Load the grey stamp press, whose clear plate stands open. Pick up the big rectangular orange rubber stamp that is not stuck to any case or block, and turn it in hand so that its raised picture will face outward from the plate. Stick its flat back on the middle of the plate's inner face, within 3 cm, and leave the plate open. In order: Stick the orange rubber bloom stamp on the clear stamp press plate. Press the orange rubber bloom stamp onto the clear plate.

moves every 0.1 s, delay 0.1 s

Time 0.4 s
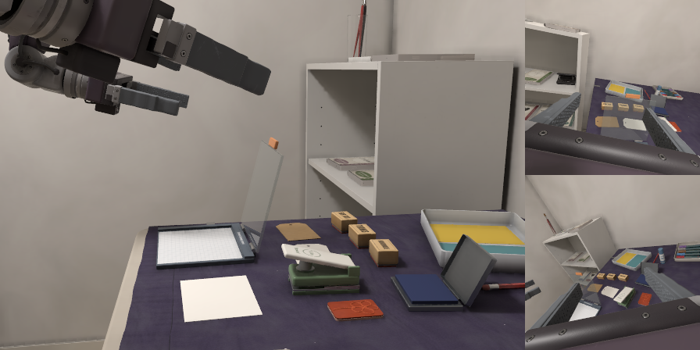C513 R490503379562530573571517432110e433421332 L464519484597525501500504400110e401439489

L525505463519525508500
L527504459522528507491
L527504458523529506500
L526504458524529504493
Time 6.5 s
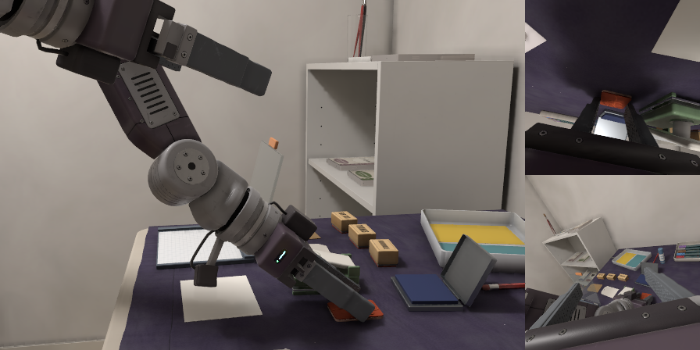C513 R490503378562530573571518432110e433421332 L530574402577563511486500599044e441481408

hold
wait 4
L498498501
hold
hold
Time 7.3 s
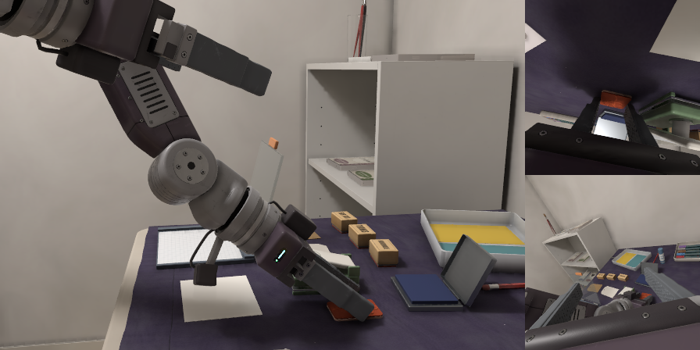C513 R490503378562530573571518432110e433421332 L530574403577563512485500599044e441481408

L499499501
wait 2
R499499501500500500460 L498492500
R499499501500500500460 L496483500
R499499501500500500460 L492468499500499500500
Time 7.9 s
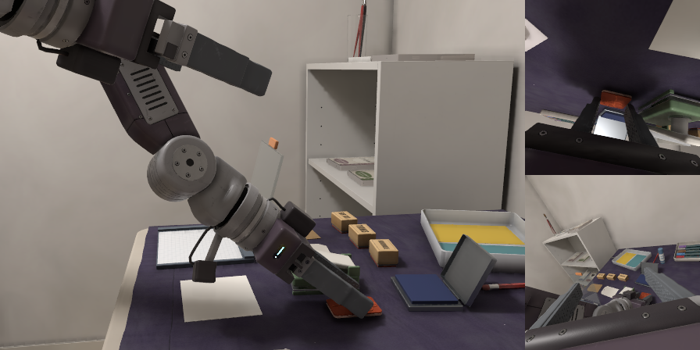C513 R490503378562530573571518432106e433421332 L529571402577563511486500599044e441477408

R499499501500500500460 L488459500501501500500
R498499501500500500460 L488463502509510501500
R498499501500500500460 L489473505518520502500
R499500501500500500460 L489480508523525502500
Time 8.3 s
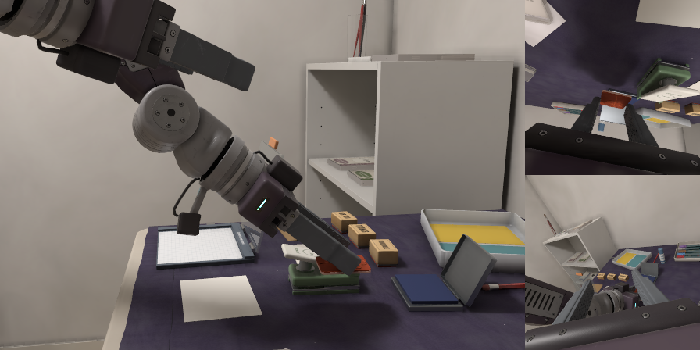C513 R490503378562530573571518432053e433421332 L525558402577563509495491599044e440464408

R500500501500500500482 L489483511523527501500
L487484514523527501500
L485484517522527501500
L483485519522527500500
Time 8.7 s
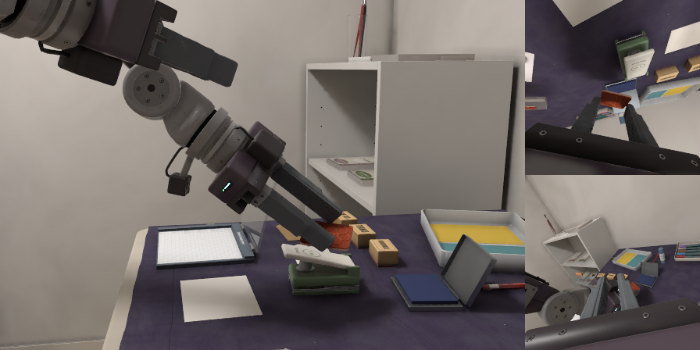C513 R490503378562530573571518432019e434421332 L520551407578563500532460586044e439453414

R498500501499500500500 L482486520522528500500
R497505506497499501500 L481486521521528500500
R494513513495497502500 L479487522521528499500
R490527524491493505500 L477488523520528499500
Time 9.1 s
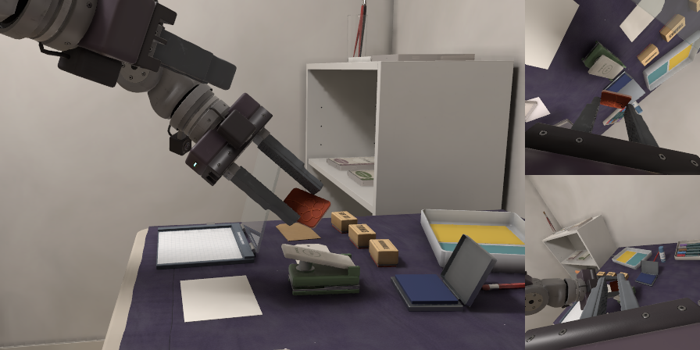C513 R489506381560534573572517433019e434421333 L511545416575565488563436545044e437441427

R486538534487490507500 L475489523520529499500
R483544542486489507500 L474491524520529499500
R481545546487488506500 L474493525521529499500
R480545547488488505500 L474496527521528500500
